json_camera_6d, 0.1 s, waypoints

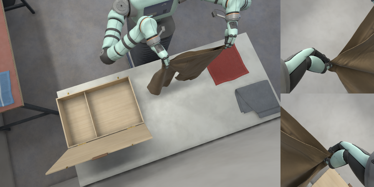R 121 -140 908, 23 61 76, 41 64 -65, 0, tips 11 41 100, 20 46 105, 8 52 107. L 435 -240 932, 2 73 69, -5 -69 73, 0, tips 17 -41 102, 19 -47 106, 6 -41 103. Base. Camera 2243, 1 -20 -98
{"right": {"position": [0.121, -0.140, 0.908], "rotation": [0.882, -0.458, 0.109, 0.413, 0.642, -0.646], "gripper": 0.000, "thumb": [0.011, 0.041, 0.100], "index": [0.020, 0.046, 0.105], "middle": [0.008, 0.052, 0.107]}, "left": {"position": [0.435, -0.240, 0.932], "rotation": [-0.999, 0.047, -0.027, -0.051, -0.686, 0.726], "gripper": 0.000, "thumb": [0.017, -0.041, 0.102], "index": [0.019, -0.047, 0.106], "middle": [0.006, -0.041, 0.103]}, "base": [0.000, 0.000, 0.000]}

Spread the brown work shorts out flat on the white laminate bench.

{"right": {"position": [0.121, -0.141, 0.908], "rotation": [0.884, -0.456, 0.104, 0.408, 0.644, -0.647], "gripper": 0.000, "thumb": [0.018, 0.068, 0.082], "index": [0.015, 0.022, 0.090], "middle": [0.005, 0.034, 0.098]}, "left": {"position": [0.435, -0.240, 0.931], "rotation": [-0.999, 0.036, -0.024, -0.042, -0.681, 0.731], "gripper": 0.000, "thumb": [0.019, -0.071, 0.080], "index": [0.015, -0.017, 0.089], "middle": [0.004, -0.032, 0.098]}, "base": [0.000, -0.001, 0.000]}
